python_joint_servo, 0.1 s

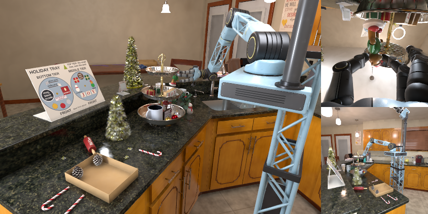R joints 59 70 11 85 -107 -91 -63, 684 -352 347, 63 77 5, -77 64 -1, 31, tips 0 -27 176, 30 95 176, 0 27 178, -30 94 177. Torso joints 878. Base. Camera -94 1044 681, 52 -78 -35, -83 -56 1
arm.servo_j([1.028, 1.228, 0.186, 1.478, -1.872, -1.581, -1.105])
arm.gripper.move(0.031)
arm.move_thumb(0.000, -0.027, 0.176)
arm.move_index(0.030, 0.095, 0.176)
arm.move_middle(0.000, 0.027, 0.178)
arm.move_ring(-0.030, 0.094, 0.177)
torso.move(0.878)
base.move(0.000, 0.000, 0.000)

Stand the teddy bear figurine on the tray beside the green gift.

arm.servo_j([1.000, 1.271, 0.192, 1.437, -1.889, -1.593, -1.108])
arm.gripper.move(0.016)
arm.move_thumb(0.000, -0.016, 0.173)
arm.move_index(0.030, 0.094, 0.176)
arm.move_middle(0.000, 0.010, 0.173)
